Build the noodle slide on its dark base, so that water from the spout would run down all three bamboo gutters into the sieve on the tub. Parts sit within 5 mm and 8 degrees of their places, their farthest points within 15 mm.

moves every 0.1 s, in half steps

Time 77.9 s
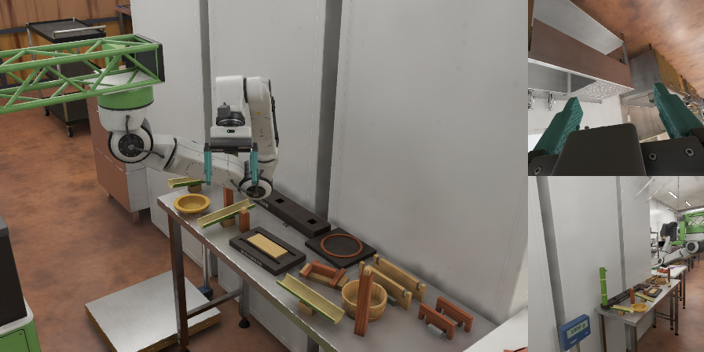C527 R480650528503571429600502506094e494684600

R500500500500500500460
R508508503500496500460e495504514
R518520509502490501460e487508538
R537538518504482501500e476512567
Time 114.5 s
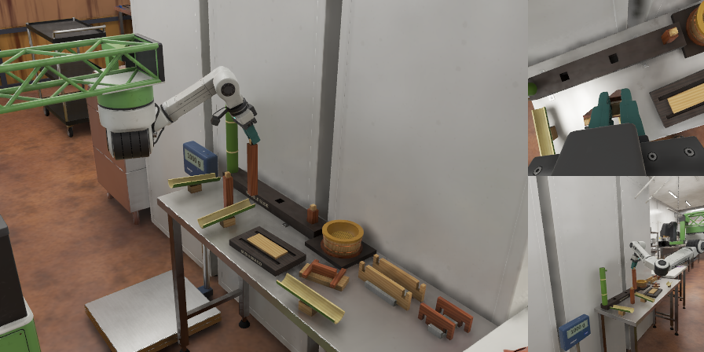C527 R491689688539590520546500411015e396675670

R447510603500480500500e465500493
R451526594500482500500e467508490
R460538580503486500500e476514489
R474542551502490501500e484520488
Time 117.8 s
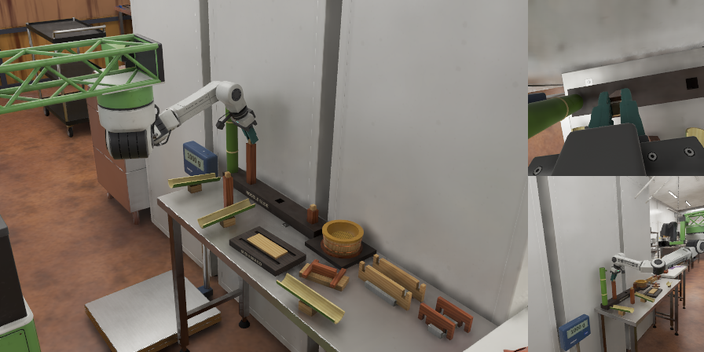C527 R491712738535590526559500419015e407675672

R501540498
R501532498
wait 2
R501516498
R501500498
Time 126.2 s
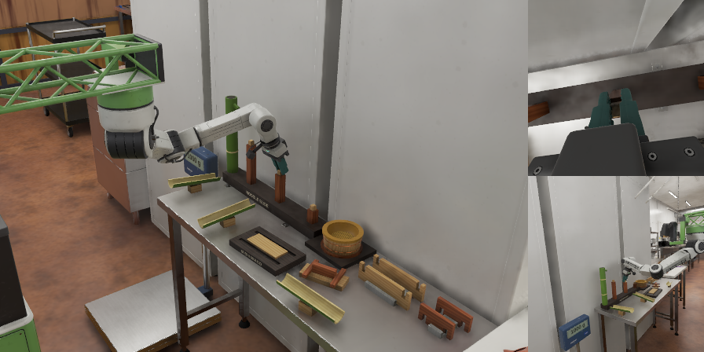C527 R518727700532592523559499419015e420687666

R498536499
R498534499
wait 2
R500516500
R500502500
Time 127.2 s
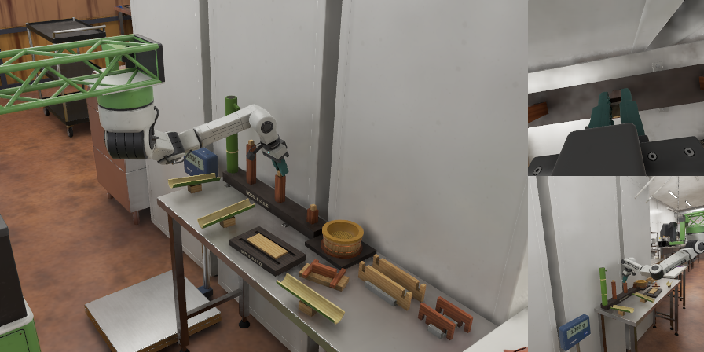C527 R519727700532592523559500419015e421688666

hold
hold
hold
hold
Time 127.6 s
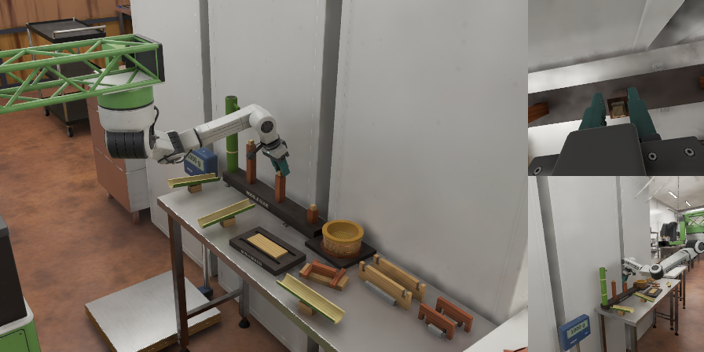C527 R519727701532592524559500419031e421687666

hold
R498496499
R498482499
R494466501e496478512
R466462509501500506500
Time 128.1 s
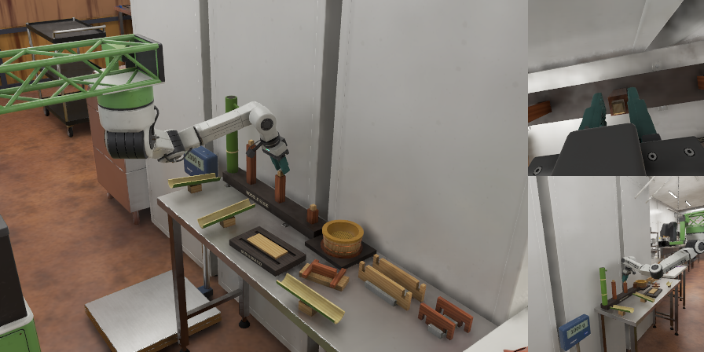C527 R518724700532592524559500419031e420685667

R428470518502500511500
R401488525502500514500
R389508527502500517539
R387520527502500517500
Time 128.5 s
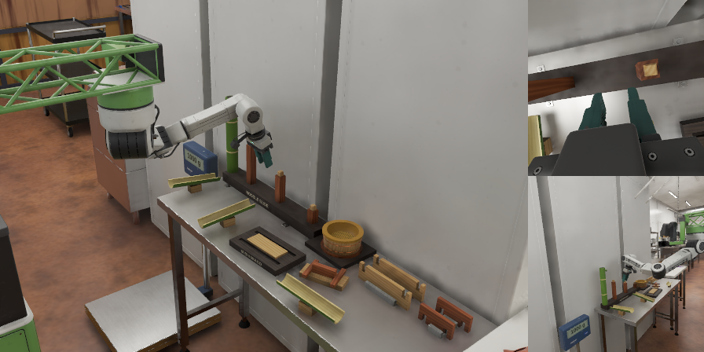C527 R500721705523594525559507419031e408684668

R385524529504500518500e425500493
R385524529504500518500e426496492
R385522529504502518500
R385524529504502518500
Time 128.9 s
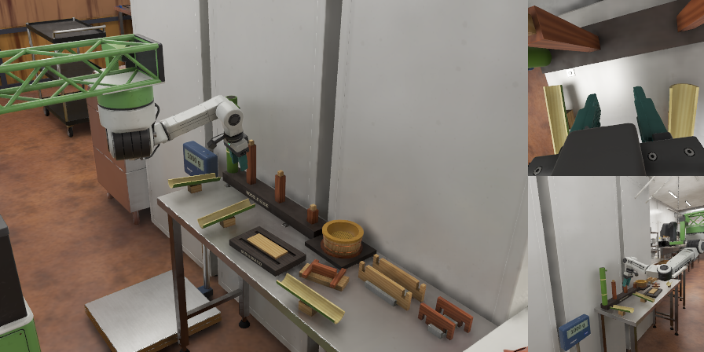C527 R479725711513595528557516420045e392684666

R385524529504502518500
R385524529504502518500
R385524529504502518500e435490480
R385524529505502516500
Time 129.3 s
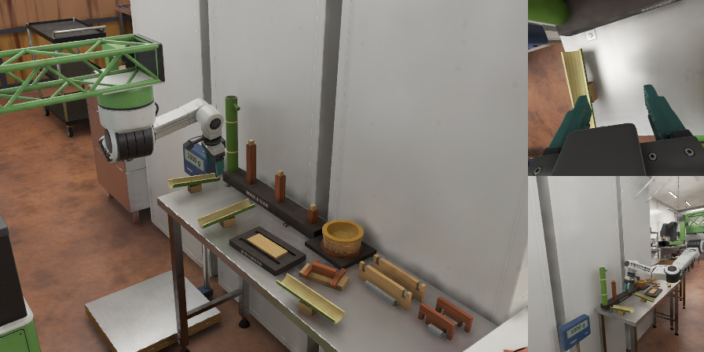C527 R452731717500595531553526419070e378684662

R387522530507502518500
R392520526505502516500
R402518526505502516500
R425514519503502512500
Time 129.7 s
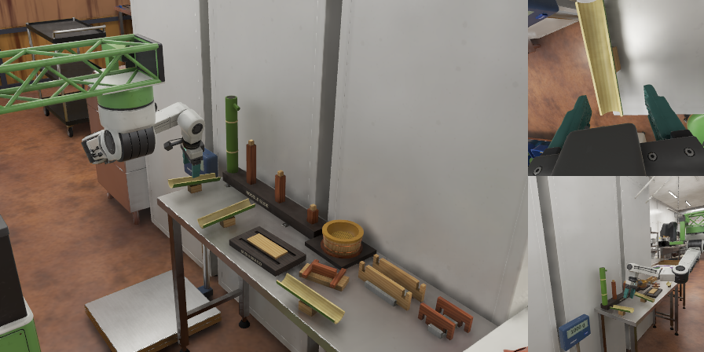C527 R429735723490593535548535420070e367683656

R450510513502502507500
R476504505502500504500
hold
hold
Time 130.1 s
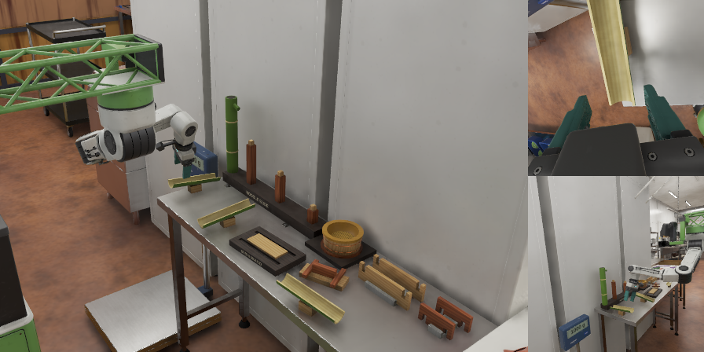C527 R422737725486592536546538420070e364683654

R500500500
hold
hold
R510508507
R520518517
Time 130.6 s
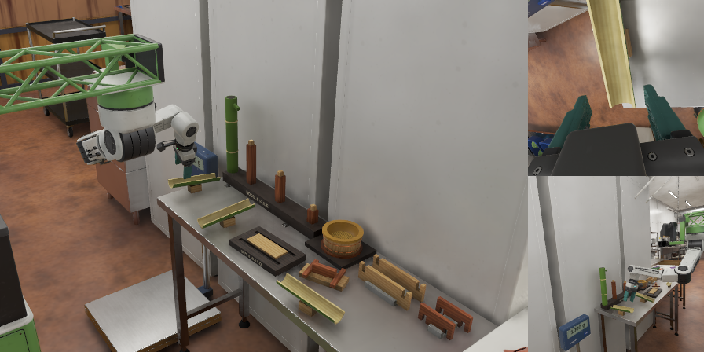C527 R424738726486592536546538420070e364683655

R531532531e539502522
R540540540
R540548543
R531550539
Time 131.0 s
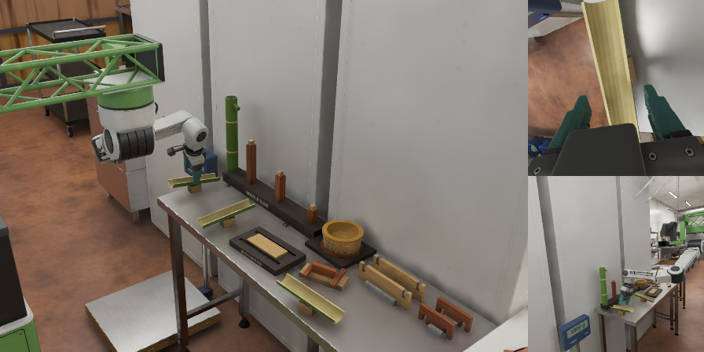C527 R431747734486592536546538420070e375684660

R514544528
R501538518500500500485
R496530512
R497524510
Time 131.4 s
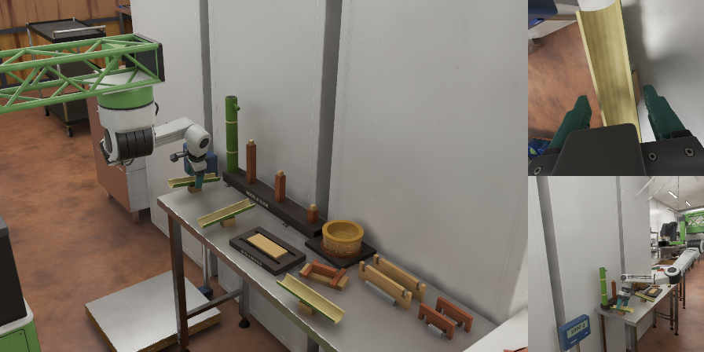C527 R432755738486592536546538420070e380687661

hold
R499504502
hold
R498500499500500500481
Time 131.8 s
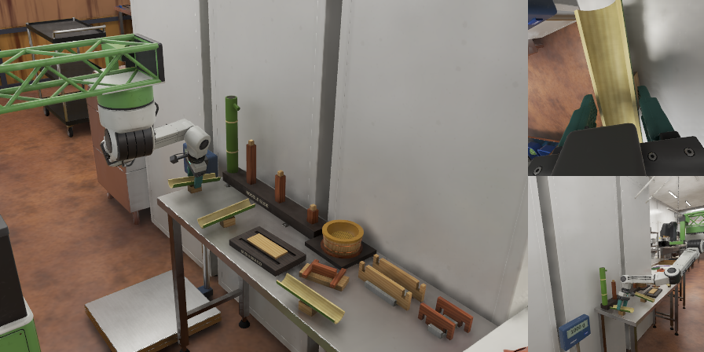C527 R432756739486592536546538420050e381687661

hold
hold
hold
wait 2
R503482500
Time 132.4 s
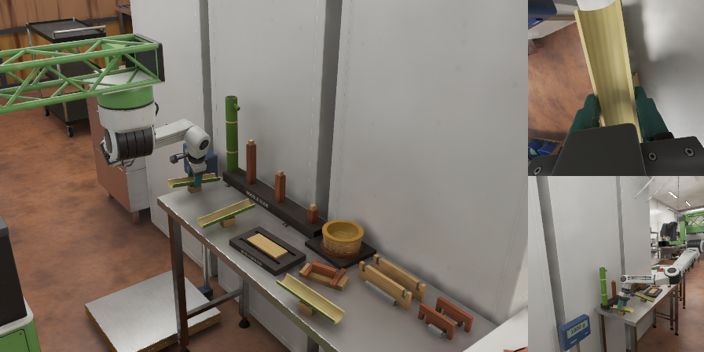C527 R432756739486592536546538420047e381687661

R505460496500502500500
R516436482501508498500e478474506
R531428463500516500500
R550436445500524500500
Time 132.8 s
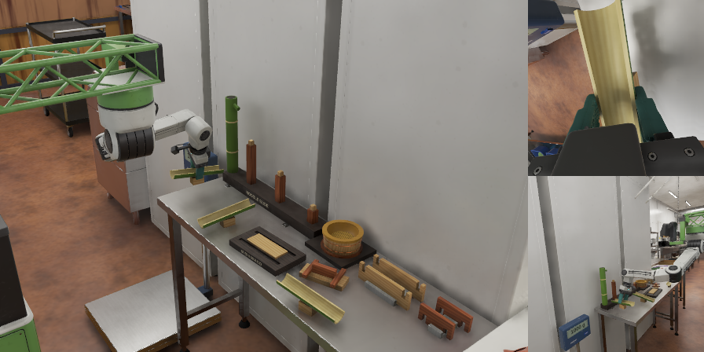C527 R436743733489592537539539416047e377683661

R566452430500530500500
R573468420500532500500
R576478417499534502500e505496504
R580484418497536500500e514496508
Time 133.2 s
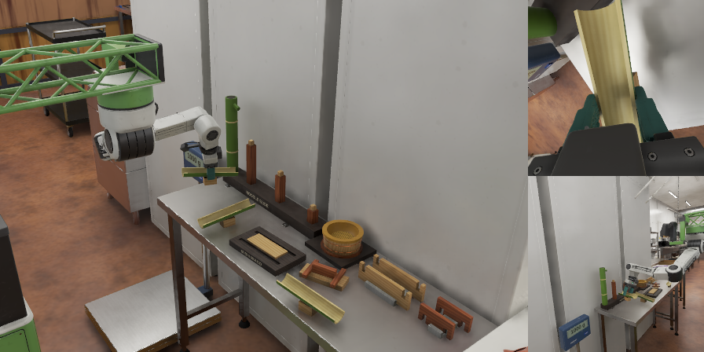C527 R452737717498592539518539410047e376682661

R582484422498536499500e520496510
R584484423500536500500e528498513
R587484425500536500500e538496516
R588484426500536500500e547496518
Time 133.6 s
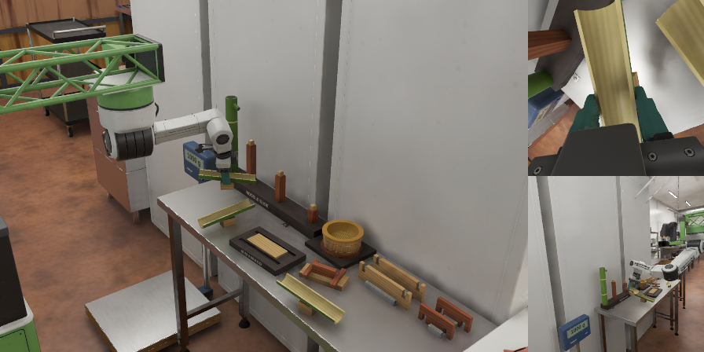C527 R470734701508592538494538408047e382682664

R590484430500536500500e551494519
R592484435500536500500
R594484436500536500500
R597484438500536500500
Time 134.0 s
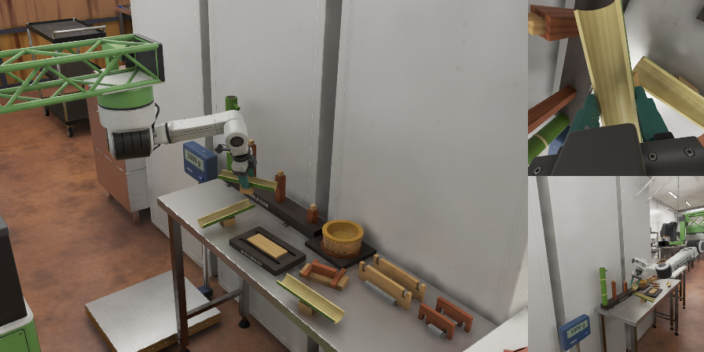C527 R489730687517592535470538413047e394680668

R599484442500536500500
R600484445498536499500
R601484446498536499500e580484510
R603484450501536498500e585480507
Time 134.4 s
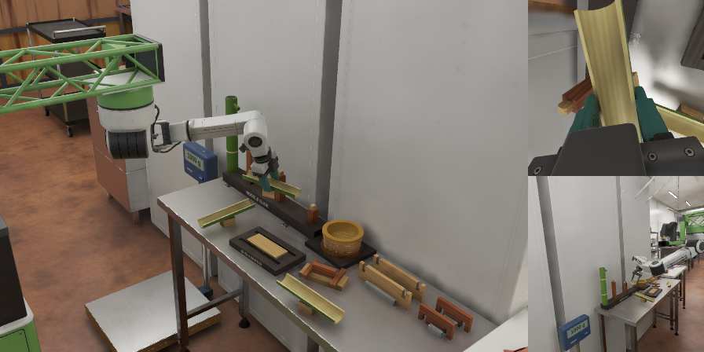C527 R510727675525592528448538423047e411678670

R605484454501536498500e589480502
R605484457501534498500
R604486459500534500500
R600492461500534500500
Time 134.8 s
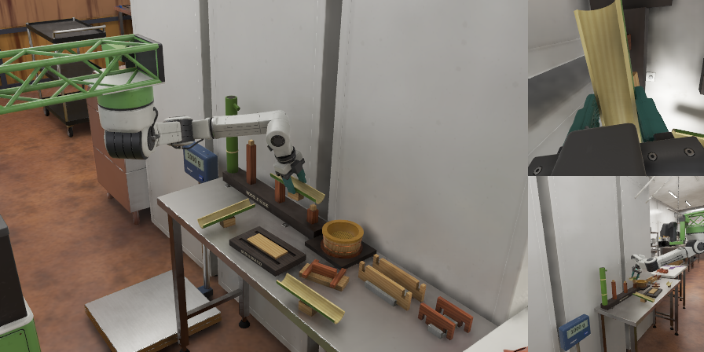C527 R532725666532592521430538439047e430674670

R591498466500530497500
R564508476501522498500
R536516485500512500500
R515512494
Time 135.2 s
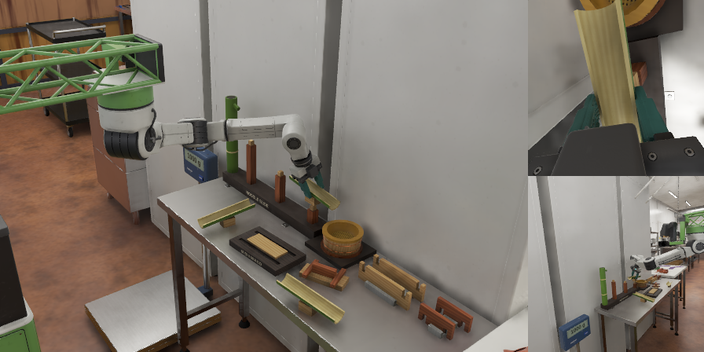C527 R544727661534592517423538449047e442674666

hold
R500498500501500498500
hold
hold
R497502500
